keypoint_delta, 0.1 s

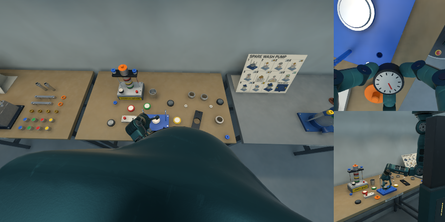R -144 802 277, -1 100 5, -21 5 -98, 33, tips 0 -25 152, 21 12 152, -22 13 152. Base. Camera 885, 0 89 45, 100 0 0

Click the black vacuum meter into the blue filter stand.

R501508521497501486504500514t500530484i465480474m536479474
